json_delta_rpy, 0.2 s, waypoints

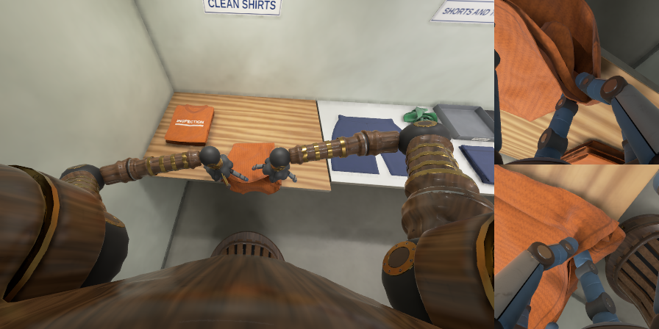R 516 -106 886, 24 -6 -97, -94 22 -24, 0, tips 0 -11 182, 116 0 177, 0 7 183, -116 0 176. L 503 164 881, 24 -6 -97, -94 22 -24, 0, tips 0 12 182, 126 0 173, 0 -8 183, -116 0 177. Base. Head 5 60. Camera 103 6 1698, 49 4 -87, 9 -100 0

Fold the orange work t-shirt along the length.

{"right": {"position": {"x": -0.1, "y": 0.0, "z": -0.2}, "thumb": {"thumb_x": 0.0, "thumb_y": 32.0, "thumb_z": -21.3}, "index": {"index_x": 1.0, "index_y": 0.0, "index_z": -0.4}, "middle": {"middle_x": 0.0, "middle_y": -44.0, "middle_z": -31.0}, "ring": {"ring_x": 0.1, "ring_y": 0.0, "ring_z": -0.1}}, "left": {"position": {"x": -3.1, "y": 1.0, "z": -9.7}, "thumb": {"thumb_x": 0.0, "thumb_y": -30.9, "thumb_z": -20.8}, "index": {"index_x": 3.1, "index_y": 0.0, "index_z": -2.1}, "middle": {"middle_x": 0.0, "middle_y": 43.6, "middle_z": -30.8}, "ring": {"ring_x": -0.3, "ring_y": 0.0, "ring_z": -0.6}}, "base": {"forward": -0.2, "left": 0.0, "turn_left": 0.0}}
